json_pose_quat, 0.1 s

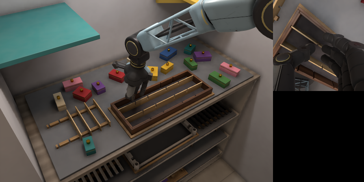R 789 42 109, 16 -6 -99, 29 -95 10, 14, tips 0 -19 176, 30 17 178, 0 18 178, -30 18 178. Camera 316 611 793, 46 -58 -67, -78 -63 0
{"arm": {"position": [0.789, 0.042, 0.109], "rotation": [0.042, 0.985, 0.149, 0.075], "gripper": 0.014, "thumb": [0.000, -0.019, 0.176], "index": [0.030, 0.017, 0.178], "middle": [0.000, 0.018, 0.178], "ring": [-0.030, 0.018, 0.178]}}

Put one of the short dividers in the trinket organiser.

{"arm": {"position": [0.805, 0.093, 0.108], "rotation": [0.053, 0.995, 0.041, 0.073]}}
